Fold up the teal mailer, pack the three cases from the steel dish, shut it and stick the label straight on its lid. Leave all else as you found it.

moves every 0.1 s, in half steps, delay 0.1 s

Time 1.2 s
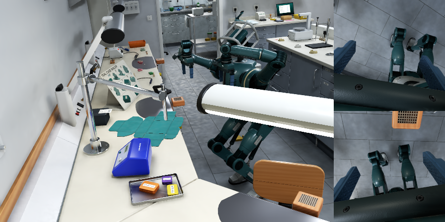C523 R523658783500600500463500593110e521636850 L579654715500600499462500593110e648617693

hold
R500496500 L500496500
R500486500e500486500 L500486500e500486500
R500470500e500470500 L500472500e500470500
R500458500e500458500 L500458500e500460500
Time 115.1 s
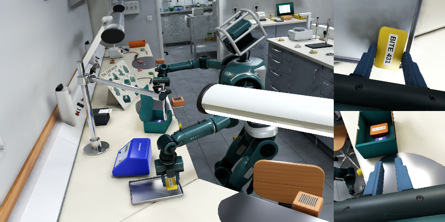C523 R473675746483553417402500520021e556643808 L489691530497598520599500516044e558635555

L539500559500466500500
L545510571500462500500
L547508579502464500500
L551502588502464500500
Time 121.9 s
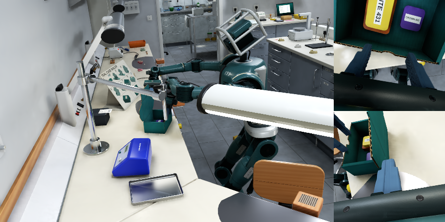C523 R460675731486553416401500517000e541644797 L486688691479598506522499597060e512627614

R528500492500500500500
R527502489
R524502484
R524500483
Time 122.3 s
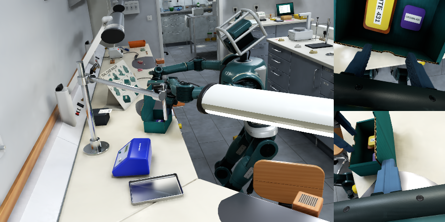C523 R467675729486553416401500517000e546643801 L486688691479598506522499597060e512627614

R523500480
R519502477
R518502473
R514502472
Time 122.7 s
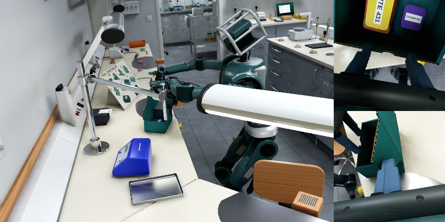C523 R471675725486553416401500517000e548643802 L486688691479598506523499597060e512627614

R512500472
R507500477
R502500488
hold
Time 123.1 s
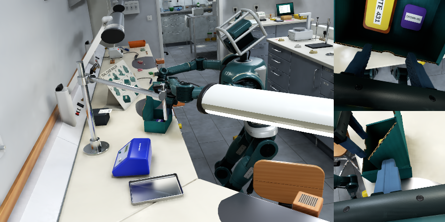C523 R474675720486553416401500517000e548643802 L486688691480598506523499597060e512627614

hold
R492500500500500500540
R485500501500500500540
R484500501500500500540e488496491
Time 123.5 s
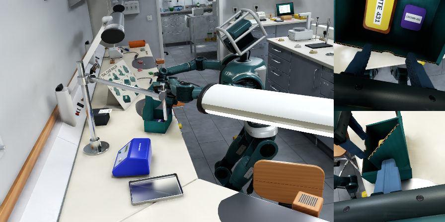C523 R472674720486553417401500517007e547643801 L486688691479598506523499597060e512627614

R483502503500500500540e488496491
R481502504500500500540e489498492
R481502504500500500533e491500492
R483500503e491502492
